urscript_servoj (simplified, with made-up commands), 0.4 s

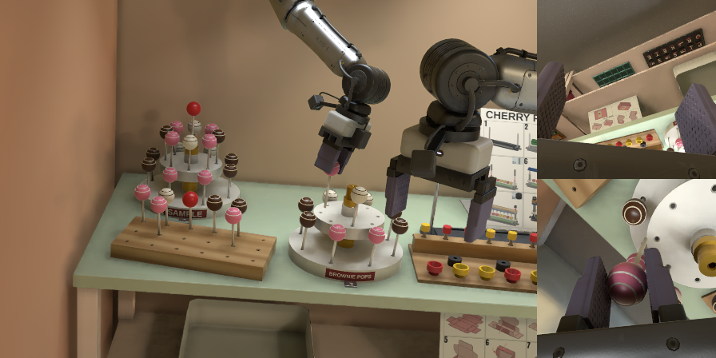R joints -7 63 -75 125 -10 -73 -1, 118 -317 215, 25 -20 -95, -97 1 -26, 31. L joints 49 18 -58 79 49 -96 48, 560 101 365, 0 0 -100, 0 -100 0, 94. Torso joints 746. Base. Camera 1417 456 724, -77 -54 -34, -60 80 8
right: servoj([-0.1250, 1.0923, -1.3087, 2.1870, -0.1780, -1.2717, -0.0228])
right: rq_move(172)
left: servoj([0.8515, 0.3180, -1.0188, 1.3870, 0.8519, -1.6725, 0.8356])
left: rq_move(0)
set_torso([0.746])
set_base([0.000, 0.000, 0.0000])

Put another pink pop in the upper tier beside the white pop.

right: servoj([-0.1393, 1.0287, -1.3256, 2.1141, -0.2301, -1.2644, -0.0197])
left: servoj([0.8515, 0.3185, -1.0185, 1.3881, 0.8521, -1.6727, 0.8360])
